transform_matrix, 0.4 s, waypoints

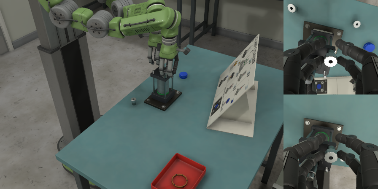R 623 -25 186, 0 0 -100, 20 -98 0, 16, tips 19 -16 146, 18 16 146, -18 19 147, -18 -19 147. L 523 32 187, 0 0 -100, -20 98 0, 16, tips 18 15 147, 18 -17 147, -18 -19 148, -18 20 147. Base. Camera 1224 -984 935, -49 62 -61, 81 59 -5
right matrix: 0.979 0.204 0.001 0.623 0.204 -0.979 0.000 -0.025 0.001 0.000 -1.000 0.186; gripper: 0.016; thumb: 0.019 -0.016 0.146; index: 0.018 0.016 0.146; middle: -0.018 0.019 0.147; ring: -0.018 -0.019 0.147
left matrix: -0.980 -0.201 0.004 0.523 -0.201 0.980 0.002 0.032 -0.004 0.001 -1.000 0.187; gripper: 0.016; thumb: 0.018 0.015 0.147; index: 0.018 -0.017 0.147; middle: -0.018 -0.019 0.148; ring: -0.018 0.020 0.147
base: 0.000 0.000 0.000

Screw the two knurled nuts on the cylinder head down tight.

right matrix: 0.952 -0.305 -0.001 0.622 -0.305 -0.952 -0.001 -0.034 -0.001 0.001 -1.000 0.186; gripper: 0.000; thumb: 0.019 0.000 0.138; index: 0.018 -0.008 0.134; middle: -0.018 -0.009 0.133; ring: -0.018 0.009 0.133
left matrix: -0.951 0.310 0.003 0.524 0.310 0.951 0.000 0.041 -0.003 0.001 -1.000 0.187; gripper: 0.000; thumb: 0.018 -0.001 0.138; index: 0.018 0.007 0.135; middle: -0.018 0.007 0.135; ring: -0.018 -0.005 0.136
